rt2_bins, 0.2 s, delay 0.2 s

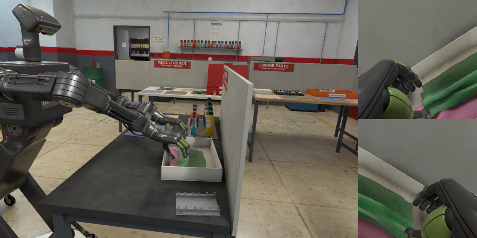R 654 -20 82, 36 11 -93, 93 4 36, 40, tips 15 19 124, 21 75 125, 4 75 125, -12 75 122, -28 77 110. L 627 187 80, 41 -5 -91, -91 -11 -40, 40, tips 15 -19 124, 21 -74 125, 4 -75 125, -12 -75 122, -28 -77 109. Base. Camera 763 -944 481, -12 96 -25, 99 13 4

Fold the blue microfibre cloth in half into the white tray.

0 119 129 139 128 132 128 122 128 128 128 128 128 128 128 128 128 128 128 128 128 128 128 120 128 139 127 134 128 123 128 128 128 128 128 128 128 128 128 128 128 128 128 128 128 128 128 128
